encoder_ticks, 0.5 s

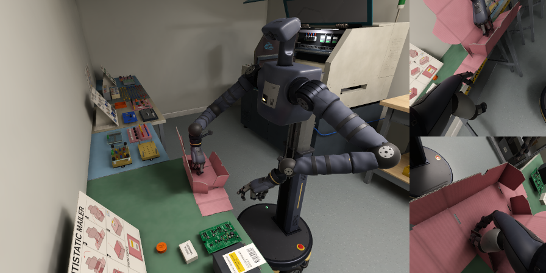R joints 45 22 -61 87 51 -81 -55, 511 -82 888, 26 -40 -88, -19 87 -45, 16, tips 23 45 122, 22 62 123, 2 91 119, -10 40 67, -21 39 61. L joints -32 63 -8 128 38 -37 10, 333 274 889, 3 -2 -100, -85 52 -3, 70, tips 20 -33 125, 25 -132 109, 7 -105 126, -10 -41 66, -21 -39 61. Torso joints 813. Base. Camera 790 947 1613, -28 -85 -45, -94 34 -5
2559,2295,1349,3039,2634,1121,1428,16,23,45,122,22,62,123,2,91,119,-10,40,67,-21,39,61,1689,2761,1956,3502,2482,1630,2164,70,20,-33,125,25,-132,109,7,-105,126,-10,-41,66,-21,-39,61,813,0,0,2048

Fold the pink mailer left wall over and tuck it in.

2557,2289,1337,3027,2627,1116,1427,2,21,58,116,22,54,120,4,99,121,-10,41,66,-21,39,61,1680,2786,1925,3421,2531,1776,2095,70,20,-33,125,25,-132,109,7,-105,125,-10,-41,66,-21,-39,61,812,0,0,2048
